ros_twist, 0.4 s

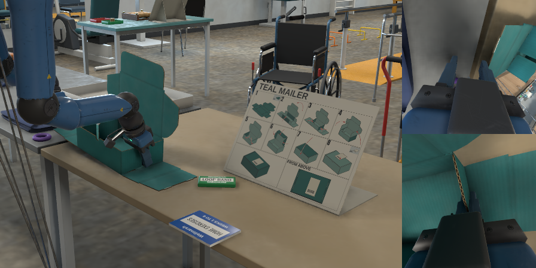R 445 -122 22, 38 12 -92, 0 -99 -13, 6. L 415 332 34, 0 -57 -82, 0 -82 57, 48. Base. Camera -512 -1417 639, 64 70 -31, 74 -68 0

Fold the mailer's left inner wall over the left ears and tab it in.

right_twist: {linear: {x: 0.000, y: 0.003, z: -0.002}, angular: {x: -0.13, y: 0.01, z: 0.01}}
right_gripper: {position: 0.000}
left_twist: {linear: {x: 0.000, y: -0.113, z: 0.047}, angular: {x: -0.14, y: 0.00, z: 0.00}}
left_gripper: {position: 0.048}
cmd_vel: {linear: {x: 0.000, y: 0.000}, angular: {z: 0.000}}
